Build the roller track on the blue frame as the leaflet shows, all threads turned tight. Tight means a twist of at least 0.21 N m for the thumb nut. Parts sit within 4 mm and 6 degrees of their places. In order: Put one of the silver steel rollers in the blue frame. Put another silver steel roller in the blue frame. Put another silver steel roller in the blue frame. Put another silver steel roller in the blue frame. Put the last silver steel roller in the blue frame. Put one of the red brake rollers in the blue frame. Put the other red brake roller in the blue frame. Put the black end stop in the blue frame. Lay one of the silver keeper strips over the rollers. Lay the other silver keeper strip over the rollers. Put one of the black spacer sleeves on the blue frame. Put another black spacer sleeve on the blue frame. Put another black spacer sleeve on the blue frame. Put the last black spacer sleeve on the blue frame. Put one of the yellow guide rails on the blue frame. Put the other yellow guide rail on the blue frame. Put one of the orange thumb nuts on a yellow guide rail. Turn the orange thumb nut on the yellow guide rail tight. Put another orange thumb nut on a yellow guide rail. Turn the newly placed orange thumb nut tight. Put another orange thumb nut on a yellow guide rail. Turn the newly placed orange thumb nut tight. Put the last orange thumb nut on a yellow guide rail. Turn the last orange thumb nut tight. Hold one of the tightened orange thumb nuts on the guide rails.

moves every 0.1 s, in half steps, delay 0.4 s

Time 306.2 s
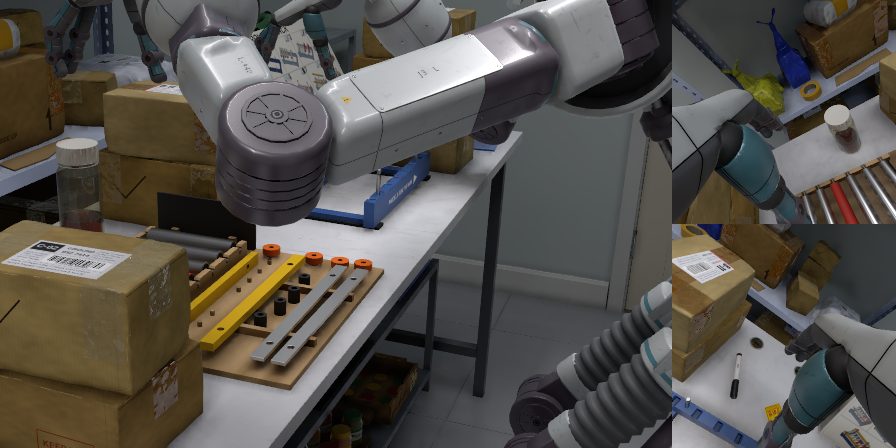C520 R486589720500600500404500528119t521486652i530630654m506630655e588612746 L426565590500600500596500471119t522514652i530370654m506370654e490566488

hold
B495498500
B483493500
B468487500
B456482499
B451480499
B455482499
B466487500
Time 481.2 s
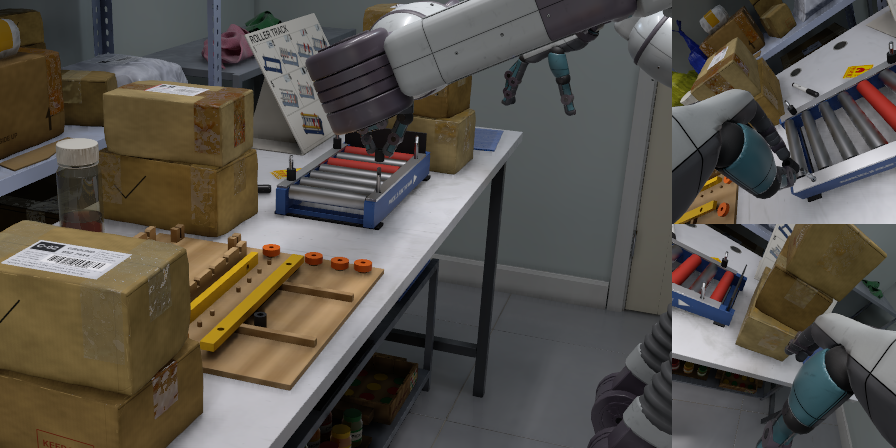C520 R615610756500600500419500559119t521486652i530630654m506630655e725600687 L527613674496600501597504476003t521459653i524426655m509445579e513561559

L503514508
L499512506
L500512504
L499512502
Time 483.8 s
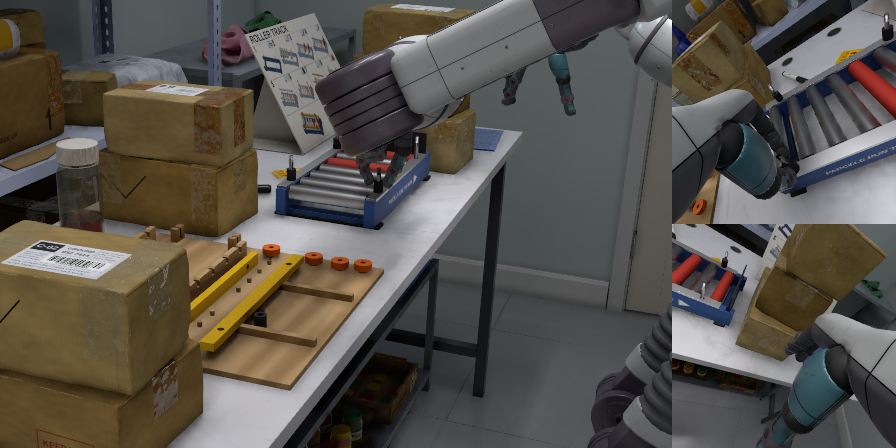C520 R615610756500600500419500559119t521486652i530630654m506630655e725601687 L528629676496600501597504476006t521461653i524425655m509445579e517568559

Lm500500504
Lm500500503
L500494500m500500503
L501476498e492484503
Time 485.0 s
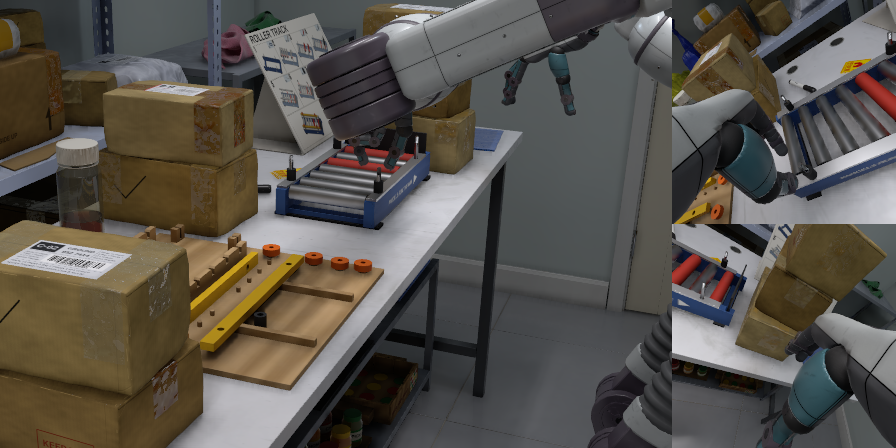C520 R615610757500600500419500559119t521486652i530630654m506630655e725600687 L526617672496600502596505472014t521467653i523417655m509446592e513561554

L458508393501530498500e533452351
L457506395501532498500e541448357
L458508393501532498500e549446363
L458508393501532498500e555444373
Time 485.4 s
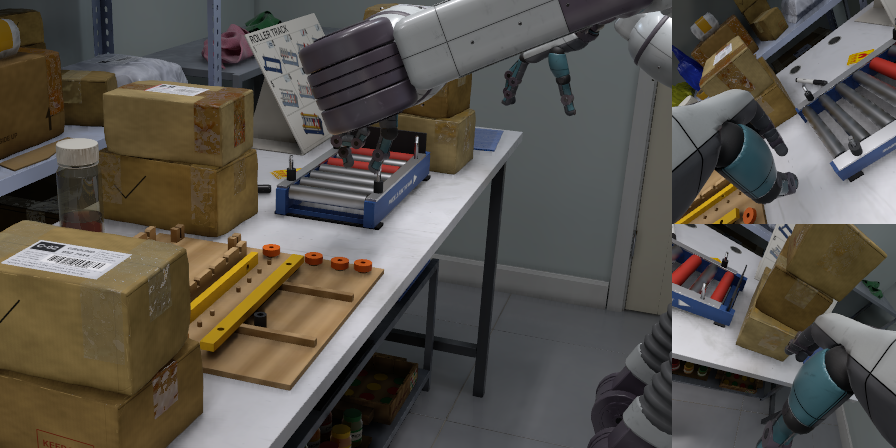C520 R615610756500600500419500559119t521486652i530630654m506630655e725601687 L518614652496600502590505456015t521467653i523417655m509446592e513552526

L456506392500534500500e560442382
L455508394500534500500e560442396
L457508395501534498500e560442409
L457508395501534498500e555440423
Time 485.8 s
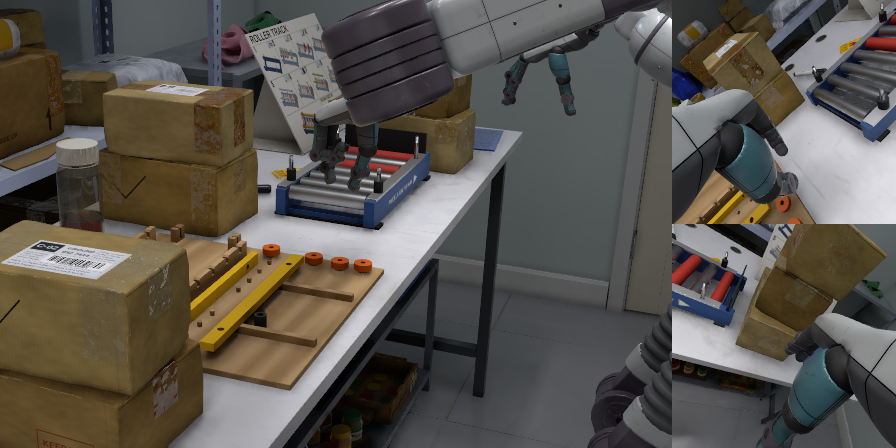C520 R615610756500600500419500559119t521486652i530630654m506630655e725601687 L509616630497600502578504438015t521467653i523417655m509446592e520542497

L457506395501532498500
L459508400501530498500
L460506406501528498500
L460508410499526497500
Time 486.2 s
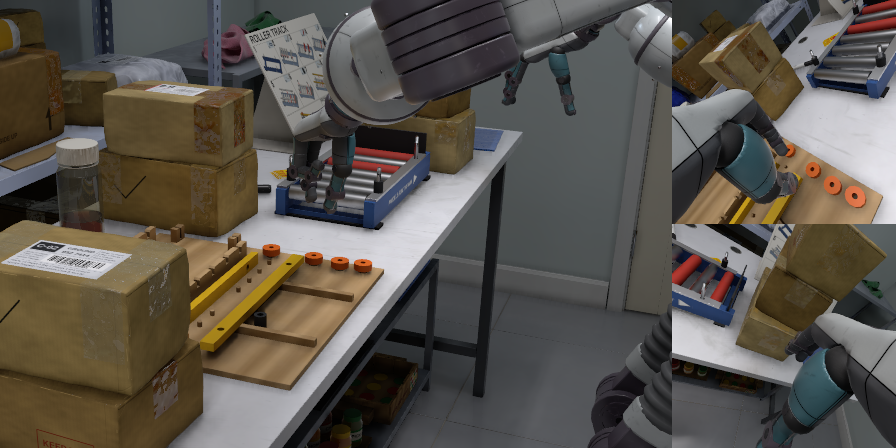C520 R615610756500600500419500559119t521486652i530630654m506630655e725600687 L501618609497600503561504421015t521467653i523417655m509446592e532531476

L462508411498524499500
L462510411498524499500
L463514405500524500500e530500477
L465528410500524500500
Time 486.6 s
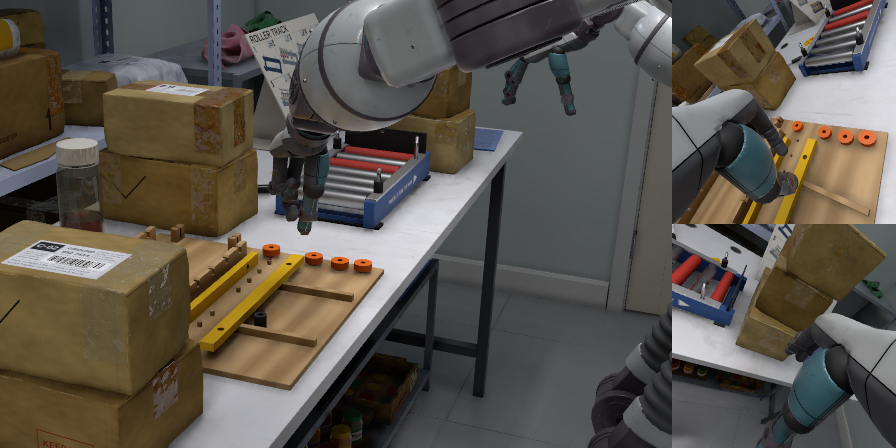C520 R615610756500600500419500559119t521486652i530630654m506630655e725600687 L491619586498600504540505408015t521467653i523417655m509446592e544519463

L468550421500522500500
L479568444498516499500
L486564470498508499500
L494544490
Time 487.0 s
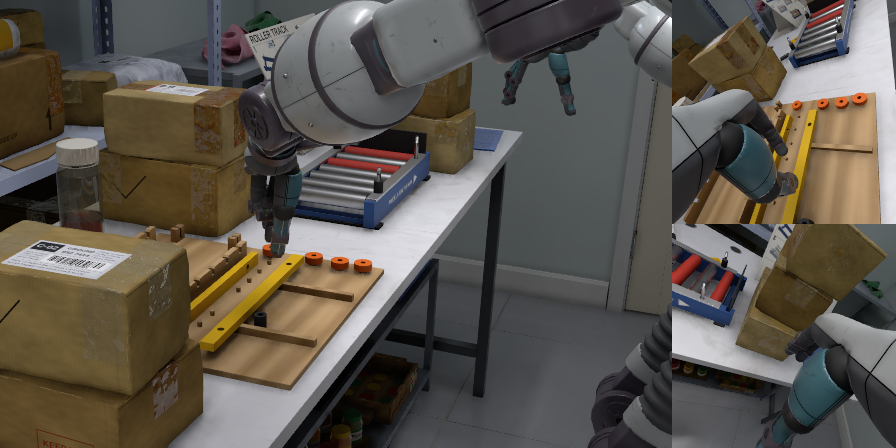C520 R615610756500600500419500559119t521486652i530630654m506630655e725600687 L485621570499600504526504404015t521467653i523417655m509446592e548518459

hold
L500504500
hold
hold
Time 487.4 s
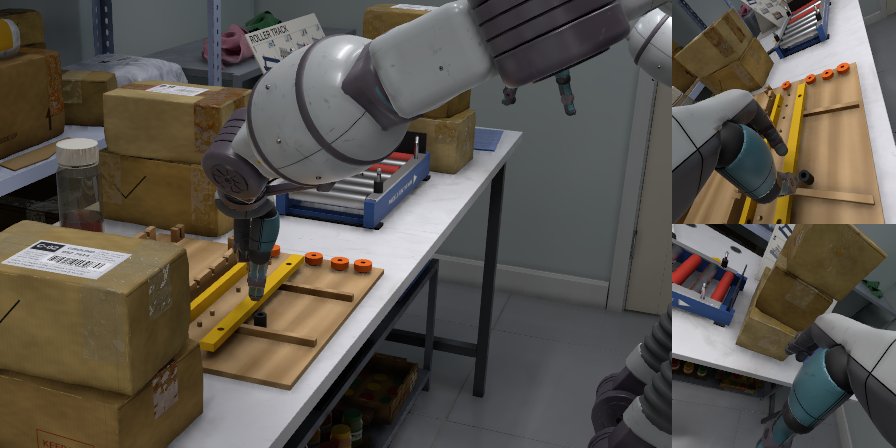C520 R615610756500600500419500559119t521486652i530630654m506630655e725600687 L480632558500600505515505401015t521467653i523417655m509446592e549523459

L506512501t500499500i500502500
L512524499500502500500t501495499i501505499m500500499e496504503
L512528499t500498500i500502500m500500501e493504505
L504522500t500498500i500502500
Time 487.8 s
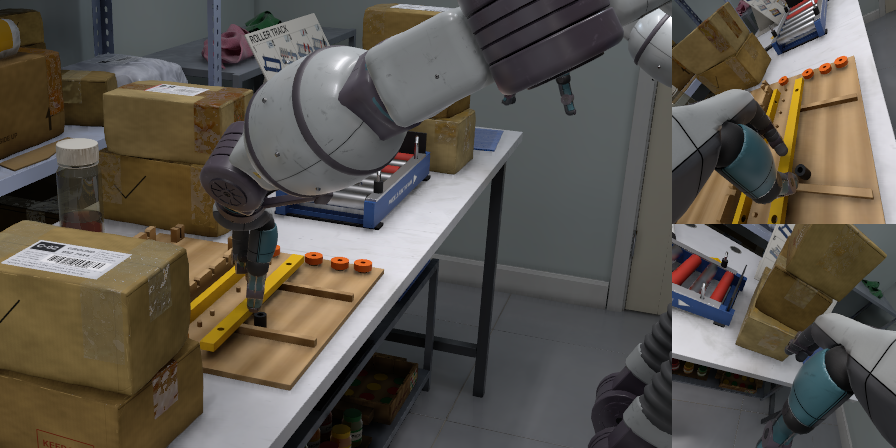C520 R615610756500600500419500559119t521486652i530630654m506630655e725600687 L479635558500600504515504401015t521467653i523417655m509446592e548525459

L500518500t500496499i500504499m500500499
L503518499t500499500i500501500m500499500
L500512500t500501500i500499500
Lm500500501
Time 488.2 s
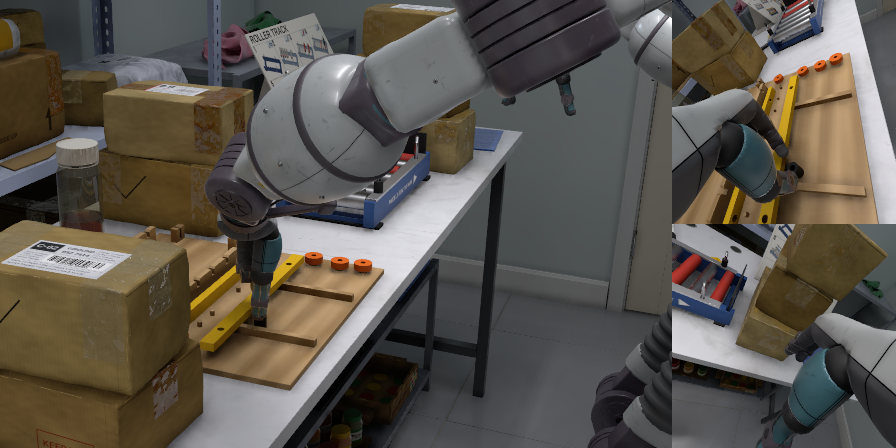C520 R615610756500600500419500559119t521486652i530630654m506630655e725600687 L481639558500600504514504401010t522464653i523420655m509446592e547525460

hold
hold
L500504500t500501501i500501500
L500502500t500497501i501504500
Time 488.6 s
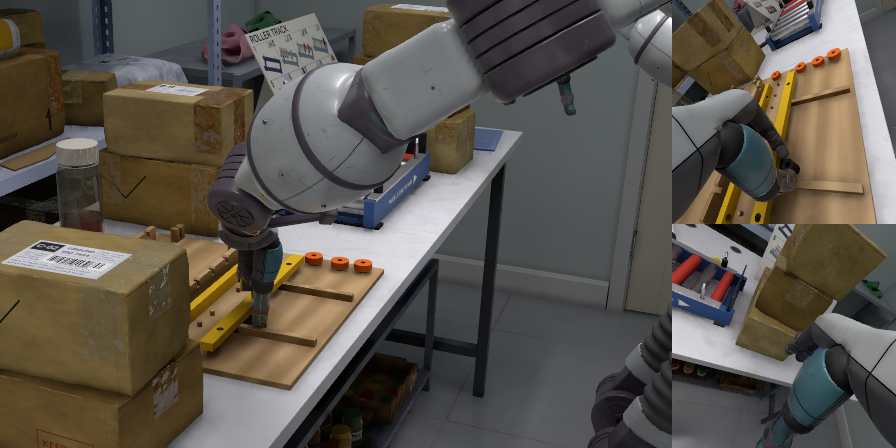C520 R615610756500600500419500559119t521486652i530630654m506630655e725600687 L481641558500600504514504401009t522462653i523421655m509445592e547526461

hold
L501502498t499496500i500504500
Lt500494500i500504500
Li500504500
Lt500498500i500501500
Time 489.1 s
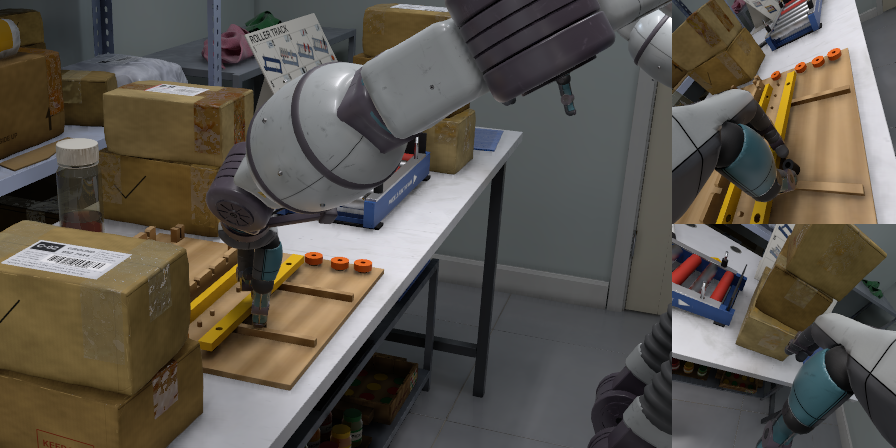C520 R615610756500600500419500559119t521486652i530630654m506630655e725600687 L481641558500600504514504401008t522462653i524422655m509446593e547526461

Lt500495498i500503499m500500499
L499502502t500492497i501507498m500501496
L499490502i501508497
L500476500t501491498i501509498m500500496
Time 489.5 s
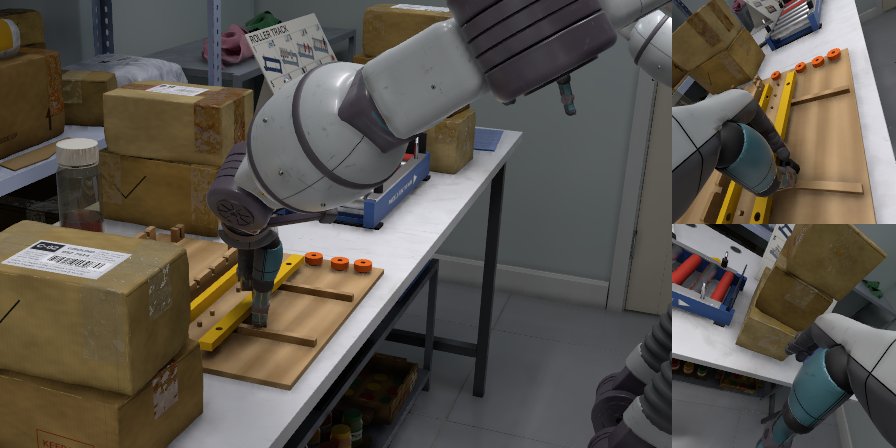C520 R615610756500600500419500559119t521486652i530630654m506630655e725600687 L481641557500600504514504401003t522459654i524426655m509446593e547526461

L500464500t501494499i501506499m500500496
L500456500m500500496
L501436503500496500500t500498499i500502499m500500496
L501432503500494500500t500502501i500498501m500500507
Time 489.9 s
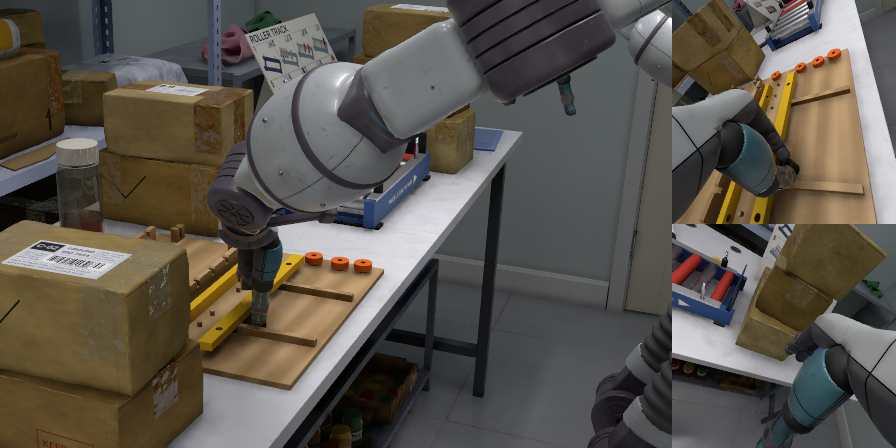C520 R615610756500600500419500559119t521486652i530630654m506630655e725601687 L481641558500600504514504401000t521457653i524427655m509446590e547526461

L501458503t500500502i500500502
L502490501
Lt500497500i500504500e497494501
hold
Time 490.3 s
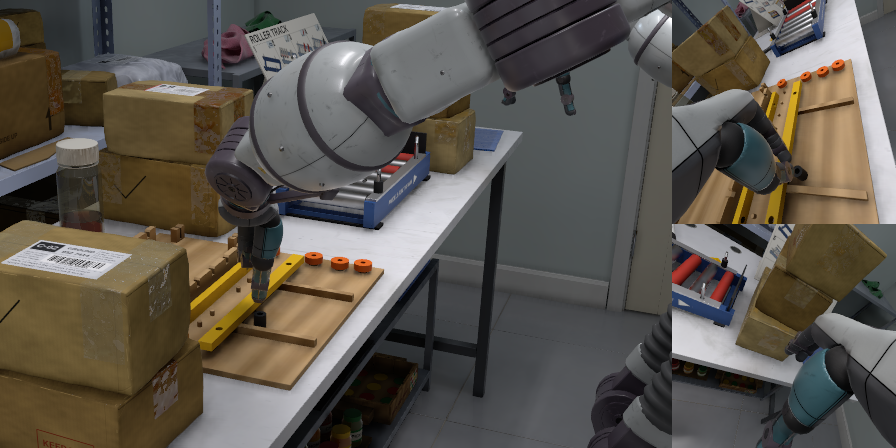C520 R615610756500600500419500559119t521486652i530630654m506630655e725601687 L481631558499600504515504401000t522452652i525433653m509446585e550523458

Lt500494498i501507498m500500498
Lt501492497i502509497m500501496
Lt500496499i500504499
L498508504493508501500t500499500i500500499m500500498
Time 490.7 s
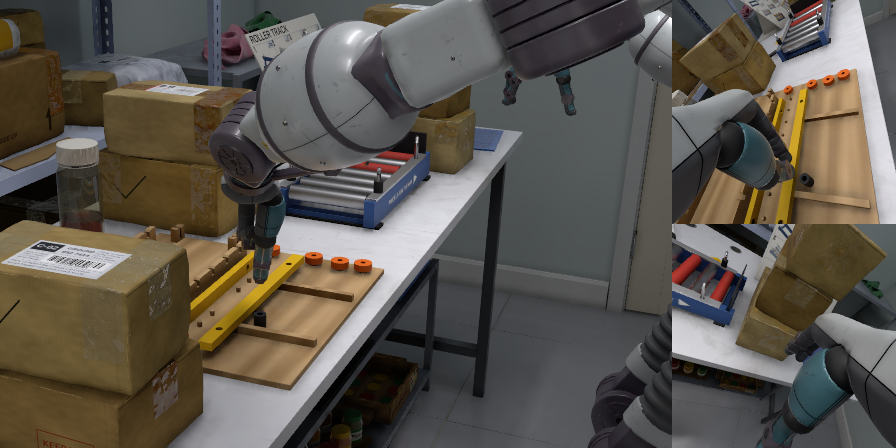C520 R615610756500600500419500559119t521486652i530630654m506630655e725601687 L481626558499600504517504401000t521451653i525433655m509446593e551520456

L497520510482516500500t500507500i499492500m500499501
L495528515475524501500t500514500i498485500m500499503
L495528515472526502500t500514500i498484500
L495528513471526503500i499490500
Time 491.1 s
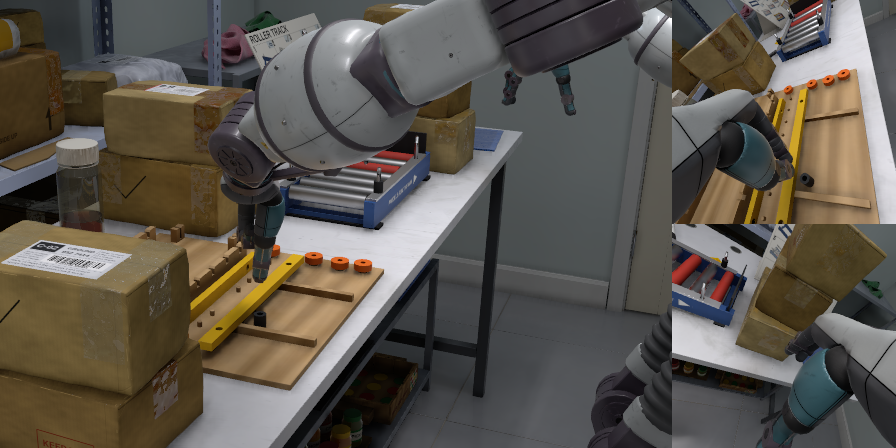C520 R615610756500600500419500559119t521486652i530630654m506630655e725600687 L481626558499600504516504401000t521451653i525435655m509447590e550520457

L496528512472524502500
L498520508479518501500i500499500
hold
L500502500
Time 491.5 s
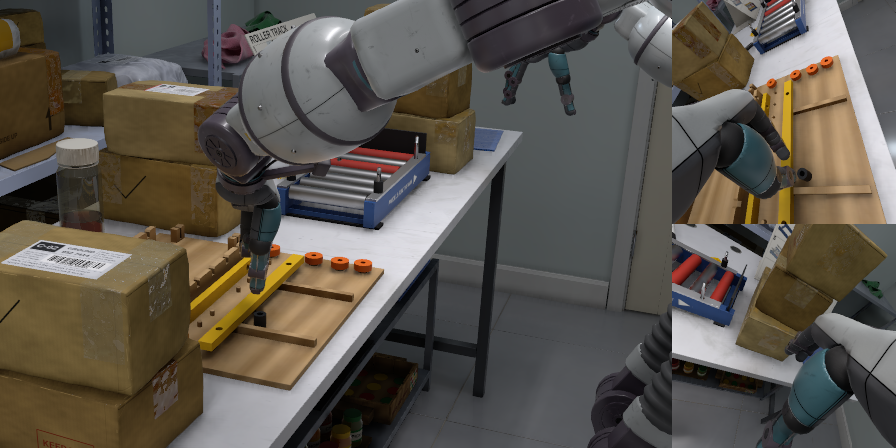C520 R615610757500600500419500559119t521486652i530630654m506630655e725600687 L480631560497599487500487401010t521463653i523420655m509446592e541520465

hold
hold
hold
L504514497e496498503
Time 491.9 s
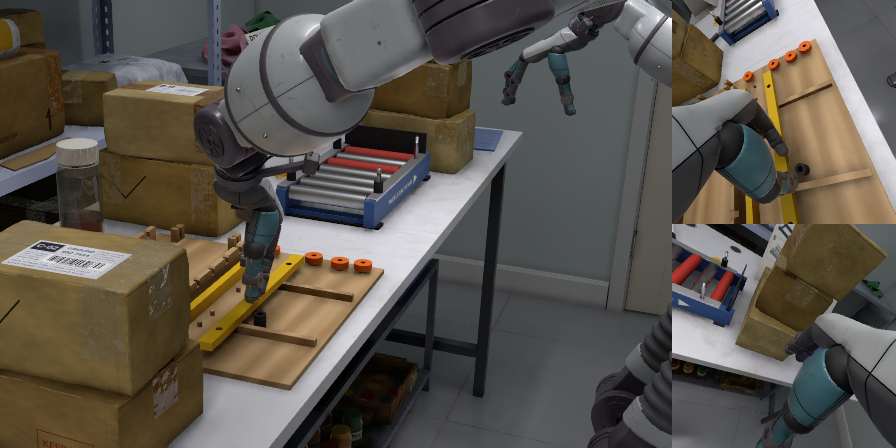C520 R615610757500600500419500559119t521486652i530630654m506630655e725600687 L480635561494597476490476403013t521466653i523418655m509446592e536521470

L508528493
L508532493
L504526496
L500520500
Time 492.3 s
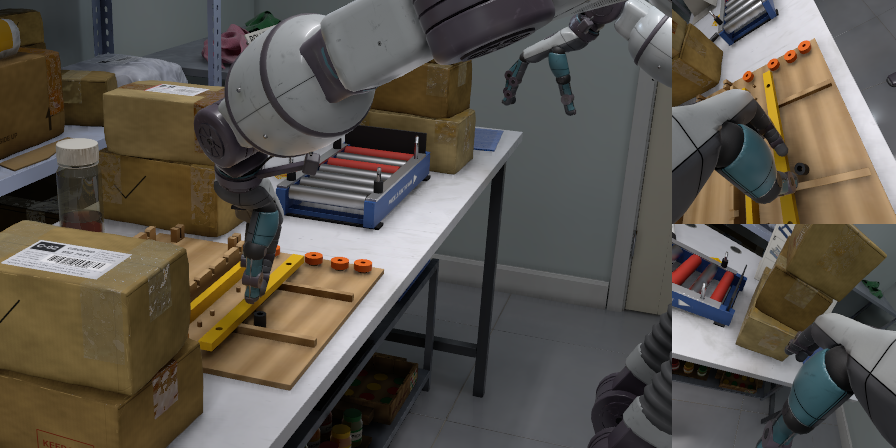C520 R615610756500600500419500559119t521486652i530630654m506630655e725601687 L480635561494597476490476403013t521466653i523418655m509446592e536520470

L500518500
L499512502
hold
L500500500
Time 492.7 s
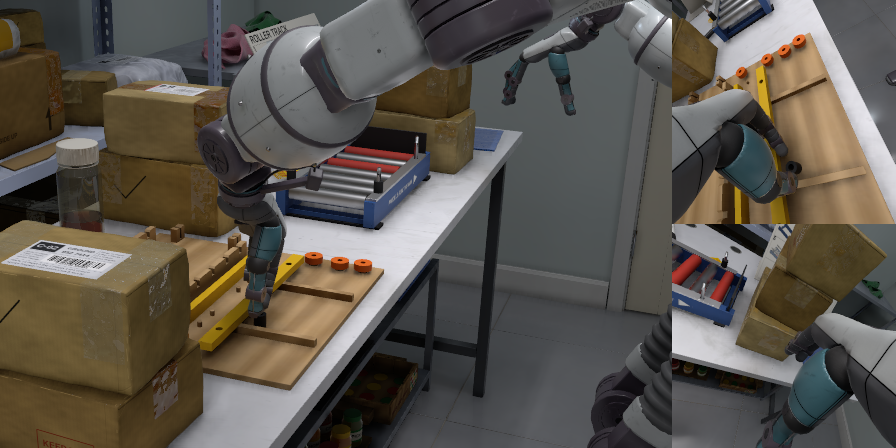C520 R615610756500600500419500559119t521486652i530630654m506630655e725601687 L481640560494597476490476403013t521466653i523418655m509446592e535522471

hold
hold
hold
Lt500496500i500503500
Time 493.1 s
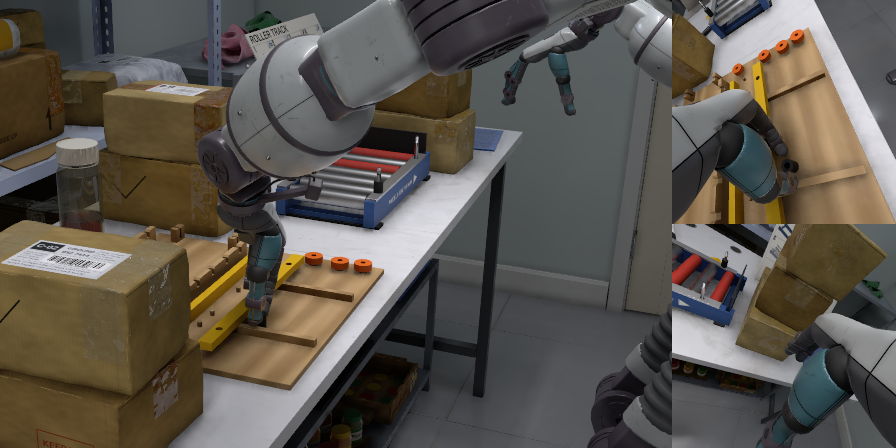C520 R615610756500600500419500559119t521486652i530630654m506630655e725601687 L481643560495597476490476403013t521466653i523418655m509446592e535523471

Lt500495500i500505500
Lt500495500
Lt500496500i501505500
Lt500496500i501505500
Lt500496500i501505500
Lt500498499i500502499
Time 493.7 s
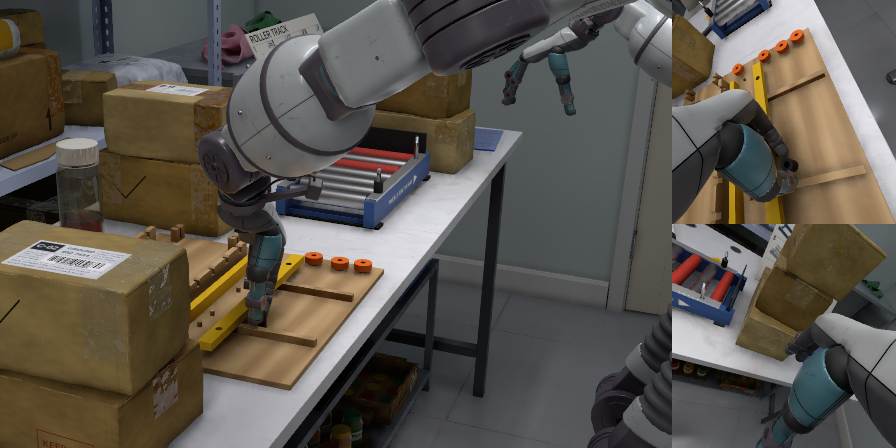C520 R615610756500600500419500559119t521486652i530630654m506630655e725601687 L481643560494597476490476403010t521463653i523420655m509446592e535523471

Lt501494498i501505498m500500497
Lt501492497i501507497m500501496
hold
Li501508498m500500496
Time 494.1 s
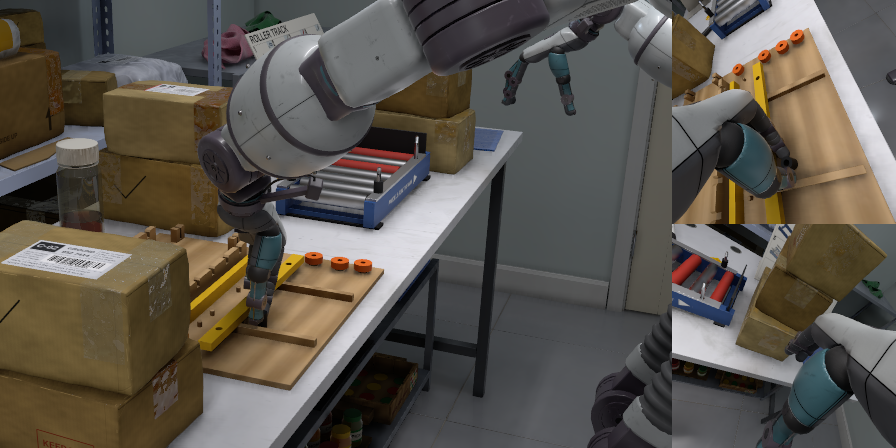C520 R615610756500600500419500559119t521486652i530630654m506630655e725601687 L481643560494597476490476403005t521460654i524425655m509446592e535523471

Lm500500496
Lm500500496
Lm500500496
hold
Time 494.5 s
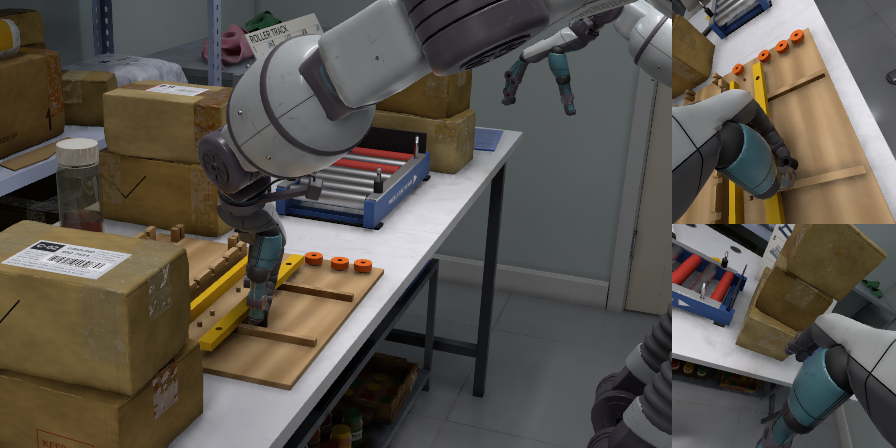C520 R615610756500600500419500559119t521486652i530630654m506630655e725601687 L481643560494597476490476403002t521458653i524425654m509447589e535523471

L500494500m500500496
L500482500
L500468500
L500460500m500499498
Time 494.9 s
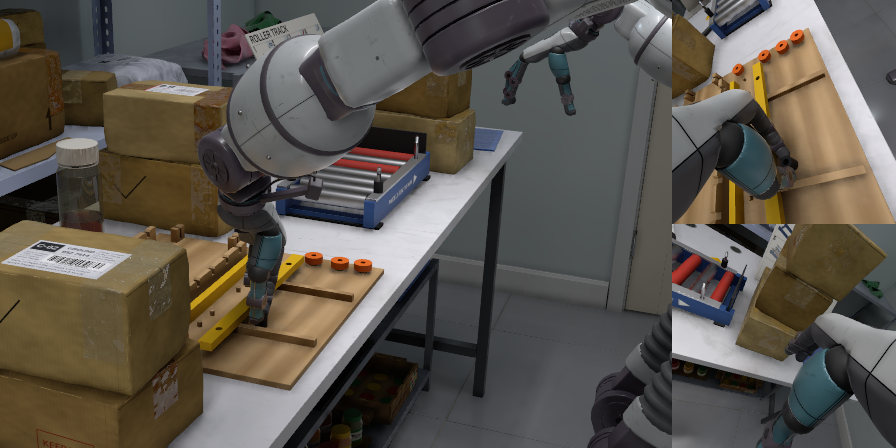C520 R615610756500600500419500559119t521486652i530630654m506630655e725601687 L481643560494597476490476403002t521458652i524425655m509446584e535523471

L500446500498496499500e507474490
L501424503500494500500e515466483
L503408515500490500500e516464481
L515408537500484500500e511468488
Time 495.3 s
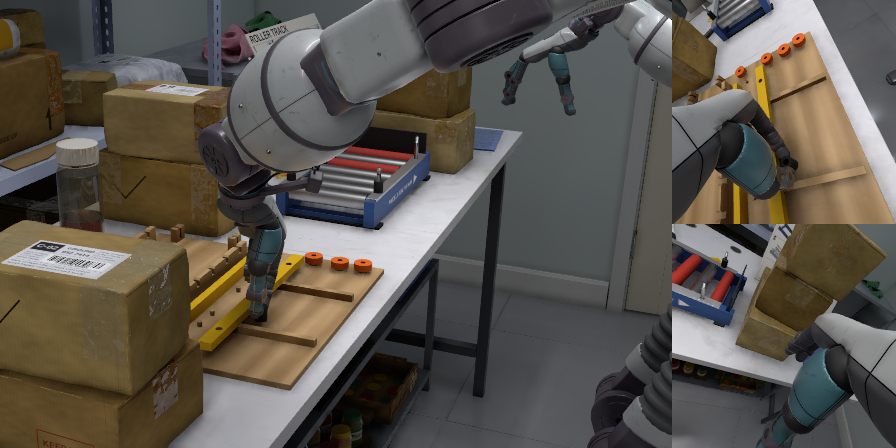C520 R615610756500600500419500559119t521486652i530630654m506630655e725601687 L481639560494597477490476403002t521458652i524425655m509446581e536522470

L526428565500482500500e494476504
L531452590502480501500e478482522
L538484602502480501500e463492537
L538494607504478502500e457496545
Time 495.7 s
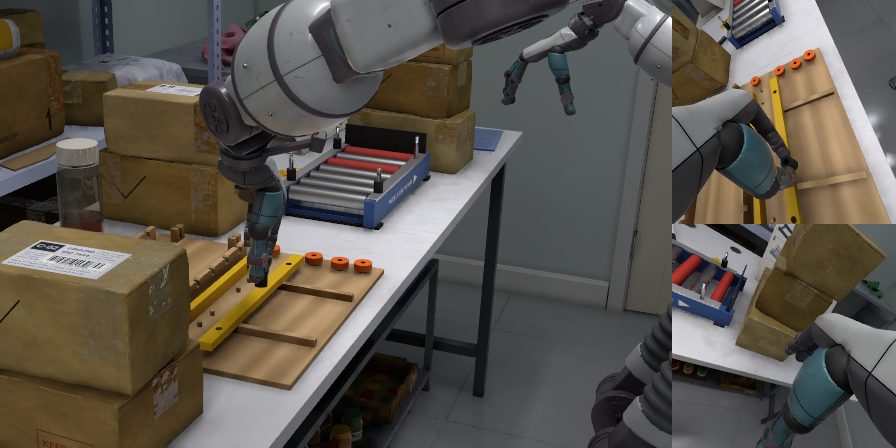C520 R615610756500600500419500559119t521486652i530630654m506630655e725600687 L481625561495597476494476403003t521458652i524425655m509445579e539516467

L542498607504476502500e453500552
L542498607504476502500e453504557
L540494608504474502500e452508563
L540500606504474502500e451514569
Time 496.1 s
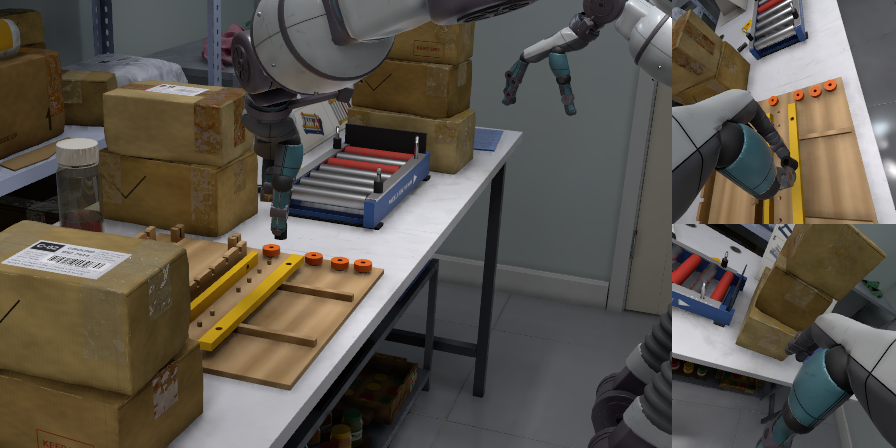C520 R615610756500600500419500559119t521486652i530630654m506630655e725600687 L488614577497597476508476403003t521458652i524425655m509445579e535512470

L541500608504474502500e451520574
L540498606504472502500e453522579
L540498606504472502500e455526585
L540498606503472504500e457530590
